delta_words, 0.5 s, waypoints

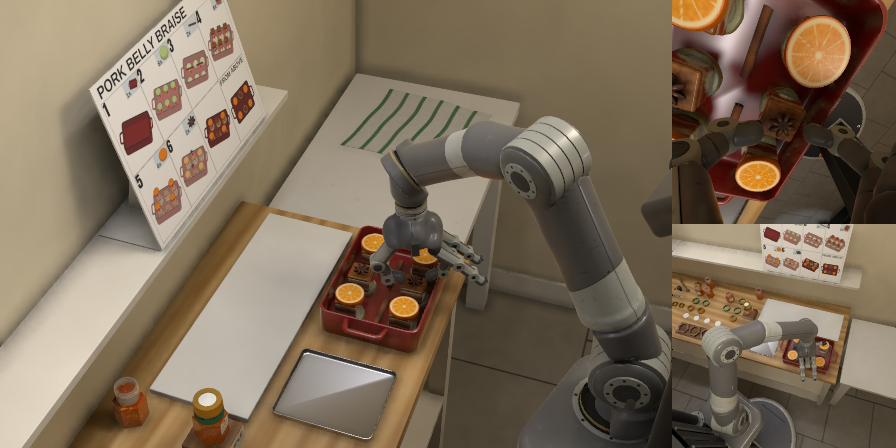R 142 1307 1374, 9 100 1, 100 -9 3, 39, tips 0 -32 158, 30 125 157, 0 30 161, -30 125 157. Base. Camera 1376, -1 65 76, 100 1 0

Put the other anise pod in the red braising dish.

R left 7 up 72 near 21 tipleft 2 open 50t500476518i500500500m500526517r500499501 B500500500
